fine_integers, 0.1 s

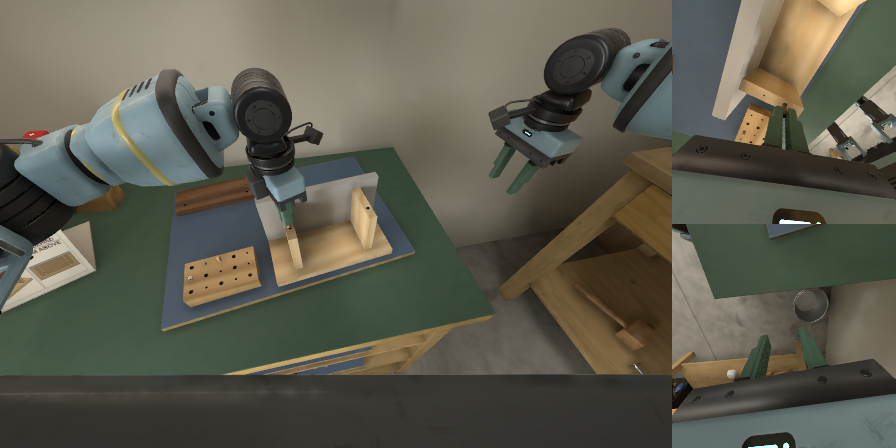R 541 -340 204, 0 1 -100, 95 32 1, 40. L 467 95 177, -1 0 -100, -83 -55 1, 6. Base. Head 0 50. Camera 150 0 532, 64 0 -77, 0 -100 0
54149,-34021,20375,-18320,-25505,-116,3990,46733,9481,17651,27603,-14828,-147,615,0,0,0,-12,8727

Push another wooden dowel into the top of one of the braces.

54146,-34068,20367,-18322,-25503,-118,3990,46734,9391,16765,27610,-14831,-142,0,-3,-7,-1,-8,8725
